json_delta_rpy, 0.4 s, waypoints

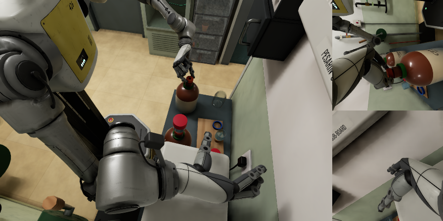R 554 -374 1129, 63 68 -37, 73 -69 -3, 104, tips 9 -10 133, 25 112 135, 7 113 135, -11 113 131. L 521 64 899, 51 -62 -60, 77 64 -2, 14, tips 15 -30 134, 16 -72 135, 7 -49 68, -11 -47 60. Base. Camera 417 -483 1474, -1 53 -85, 100 -1 -2

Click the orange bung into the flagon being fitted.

{"right": {"position": {"x": 1.0, "y": -0.1, "z": -0.3}}, "left": {"position": {"x": -1.2, "y": 1.0, "z": -6.0}, "rotation": {"roll": 0.4, "pitch": 0.6, "yaw": 0.0}, "grip": 0.00, "thumb": {"thumb_x": 5.0, "thumb_y": -38.1, "thumb_z": -16.8}, "index": {"index_x": 6.9, "index_y": 36.3, "index_z": -16.3}, "middle": {"middle_x": 0.0, "middle_y": 0.5, "middle_z": 0.4}, "ring": {"ring_x": 0.0, "ring_y": 0.7, "ring_z": 0.3}}, "base": {"forward": -0.1, "left": 0.0, "turn_left": 0.0}}
